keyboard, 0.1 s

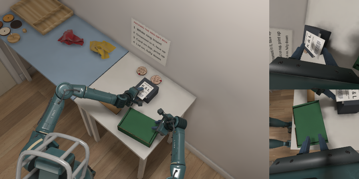R 143 1287 551, -46 83 30, 50 -3 86, 28. L 56 1319 776, 52 61 60, -39 79 -46, 62. Base. Camera 2215, 2 85 52, 100 -2 0

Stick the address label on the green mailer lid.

L> r1 x40
